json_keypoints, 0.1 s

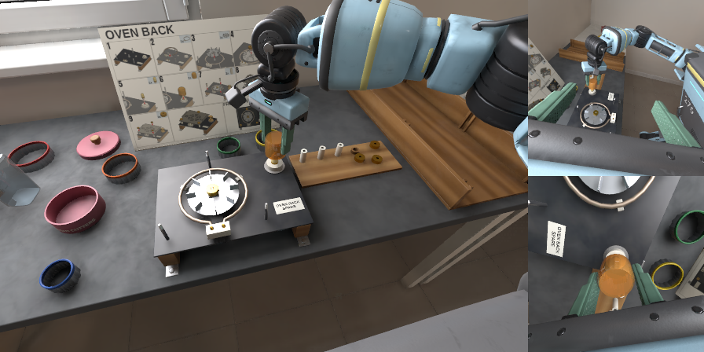R 591 -146 927, 0 0 -100, 87 49 0, 47. L 499 209 1220, 0 -95 -33, -100 0 0, 110. Base. Head -14 49. Camera 198 -19 1285, 64 -16 -75, -25 -97 0
{"right": {"points": [591.1, -145.8, 1046.9, 561.8, -162.7, 926.9, 620.3, -130.1, 926.8]}, "left": {"points": [498.5, 322.1, 1258.9, 433.5, 208.6, 1219.8, 563.5, 208.6, 1220.0]}, "base": [0.0, 0.0, 0.000], "head": [-0.251, 0.850]}

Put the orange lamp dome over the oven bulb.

{"right": {"points": [590.7, -145.0, 1029.7, 562.9, -160.8, 909.8, 618.0, -130.2, 909.6]}, "left": {"points": [498.5, 321.9, 1259.0, 433.5, 208.5, 1219.8, 563.5, 208.4, 1220.1]}, "base": [0.1, 0.1, 0.000]}
